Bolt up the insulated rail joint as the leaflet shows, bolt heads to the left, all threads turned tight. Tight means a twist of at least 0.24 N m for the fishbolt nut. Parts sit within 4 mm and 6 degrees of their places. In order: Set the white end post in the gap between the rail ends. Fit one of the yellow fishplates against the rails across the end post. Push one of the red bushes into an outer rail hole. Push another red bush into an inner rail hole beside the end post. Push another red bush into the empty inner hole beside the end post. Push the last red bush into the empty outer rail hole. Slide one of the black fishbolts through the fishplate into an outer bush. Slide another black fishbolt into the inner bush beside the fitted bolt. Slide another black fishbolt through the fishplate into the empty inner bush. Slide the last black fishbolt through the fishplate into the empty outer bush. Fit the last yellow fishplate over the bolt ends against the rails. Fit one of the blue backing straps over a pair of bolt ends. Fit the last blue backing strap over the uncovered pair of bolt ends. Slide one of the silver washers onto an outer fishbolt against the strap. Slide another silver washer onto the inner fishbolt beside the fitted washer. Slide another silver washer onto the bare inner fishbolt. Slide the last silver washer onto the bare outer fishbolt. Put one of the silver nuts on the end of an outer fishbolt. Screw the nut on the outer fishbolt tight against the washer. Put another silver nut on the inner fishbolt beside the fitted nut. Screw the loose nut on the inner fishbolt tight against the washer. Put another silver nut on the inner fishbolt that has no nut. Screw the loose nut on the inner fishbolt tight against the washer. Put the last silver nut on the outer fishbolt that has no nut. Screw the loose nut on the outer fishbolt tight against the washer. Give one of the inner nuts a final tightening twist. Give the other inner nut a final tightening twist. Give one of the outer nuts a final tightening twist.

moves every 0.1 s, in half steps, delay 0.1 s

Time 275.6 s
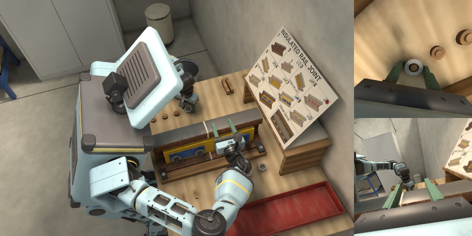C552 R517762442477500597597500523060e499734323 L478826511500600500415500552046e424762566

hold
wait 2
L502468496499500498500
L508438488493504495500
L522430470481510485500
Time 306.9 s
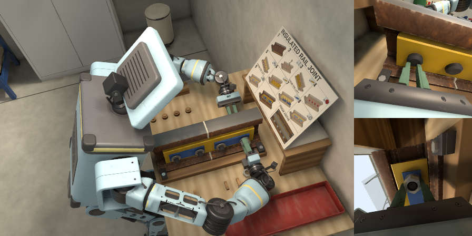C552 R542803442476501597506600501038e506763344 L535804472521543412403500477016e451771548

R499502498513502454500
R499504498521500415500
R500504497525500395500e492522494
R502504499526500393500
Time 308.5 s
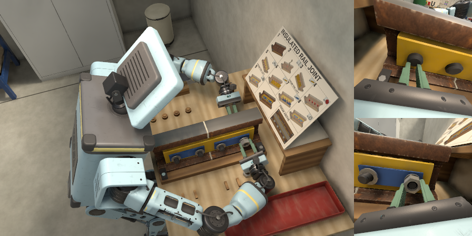C552 R543804442477500597594474522036e501775343 L535804472521543412403500477016e451771548

R492496497474500610500
R493494498474500610500
R496494498474500610500
R497492500476500612500e510472505
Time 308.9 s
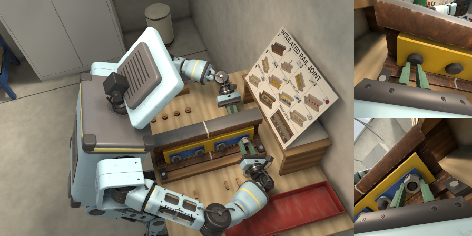C552 R542804442477501597582553519035e503770342 L535804472521543412403500477016e451771548

R500492500474500610500e512470508
R500492500475500602507e511474506
R500496500484500564500e505486503
R502498499496500517513
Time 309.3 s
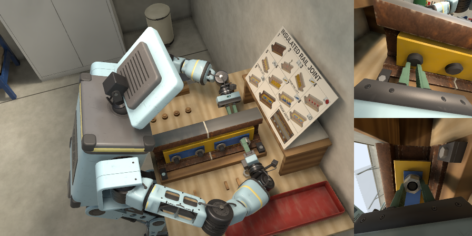C552 R542803442476501597517598504035e506764344 L535804472521543412403500477016e451771548

R500500500513502460500
R500504497521502415500
R500508497525500395500e490522495
R502504499527500391500e493520498
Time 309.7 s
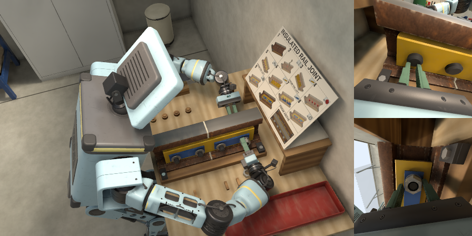C552 R542803442477500597539592509048e505766343 L535804472521543412403500477016e451771548

R502504499527500391500
R503506497526502393500
R504504499526502393500e490524501
R504504499526500393500
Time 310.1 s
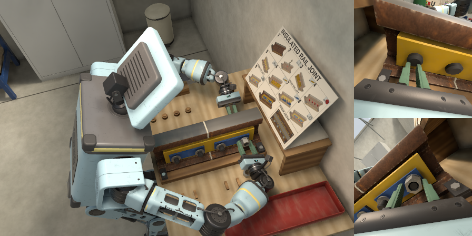C552 R542804442477500597592532522048e503772342 L535804472521543412403500477016e451771548

R504500499527500391500
R503502500525500401481e493522504
R503500500517500437500
R502500499504500483500
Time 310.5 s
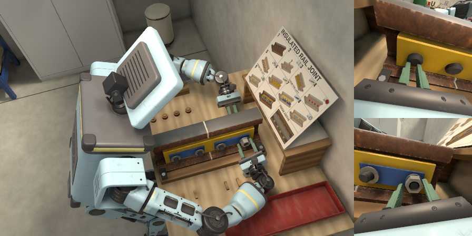C552 R543804442477500597586453521048e501777343 L535804472521543412403500477016e451771548

R495504497489498542500
R492502497479498588500
R492502497474498607492e509474495
R492500497474498610500e511472498
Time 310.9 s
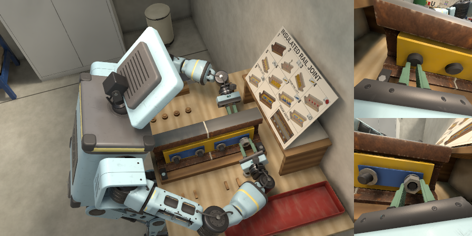C552 R543804443477500597594473522036e501776343 L535804472521543412403500477016e451771548

R492498497474498610500e510472499
R493496498473498612500
R495494497473500612500
R496494498474500610500
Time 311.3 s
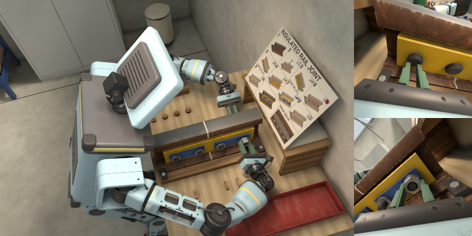C552 R542804442477501597582554519035e504770343 L535804472521543412403500477016e451771548

R499494498474500610500e511472506
R500494500476500603500
R502494499486500563500
R502496499496500522500
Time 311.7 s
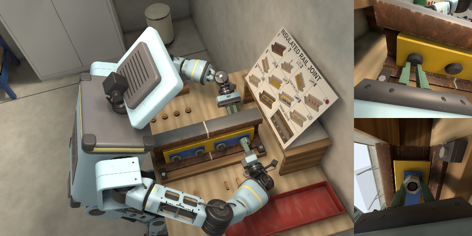C552 R542803442476501597517598503035e506764344 L535804472521543412403500477016e451771548

hold
hold
R502498499501502502513
R502498499503502495500
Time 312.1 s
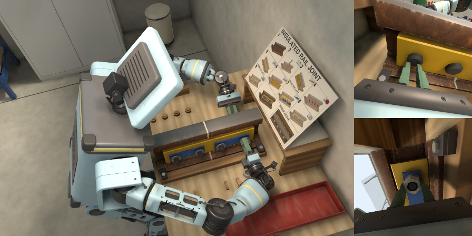C552 R542803442476501597507600501035e506764344 L535804472521543412403500477016e451771548

R499504498511500455500
R499506498521500415500e493518495
R500506497525502395500
R502504499527502391500
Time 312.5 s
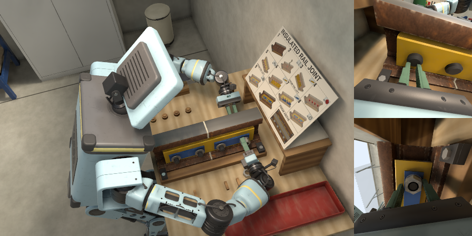C552 R542803443476500597539592509048e505766343 L535804472521543412403500477016e451771548

R502506499527500391500e490526498
R502506499526500393500
R504504499526500393500
R504502499526500393500e491522502
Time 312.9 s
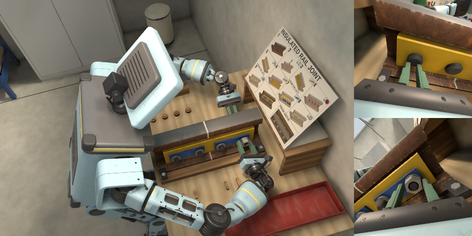C552 R542804443477501597592532522048e503772342 L535804472521543412403500477016e451771548

R504500499527500394500
R504500499527500400481
R502504499516500436500
R499502498504500483500e502498499
